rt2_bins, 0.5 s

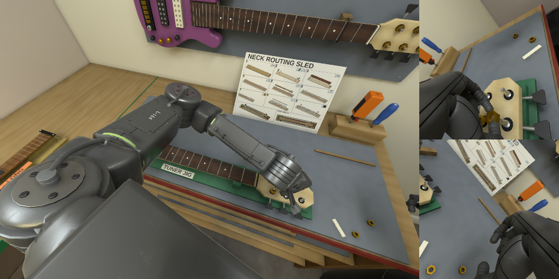R 461 -320 183, 0 0 -100, 88 48 0, 18, tips 14 18 90, 14 61 91, 5 36 62, -8 34 55, -18 33 50. L 420 -72 97, 0 -2 -100, -77 63 -1, 9, tips 13 -19 91, 16 -44 92, 6 -37 55, -9 -35 48, -18 -35 44. Base. Head 33 52. Camera 116 39 617, 51 34 -79, 55 -84 0

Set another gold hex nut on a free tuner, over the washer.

0 128 128 128 128 128 128 196 128 128 128 128 128 128 128 128 128 128 128 128 128 128 128 129 127 114 127 127 128 255 128 128 128 128 128 128 128 128 128 128 128 128 128 128 128 128 128 128 128 128
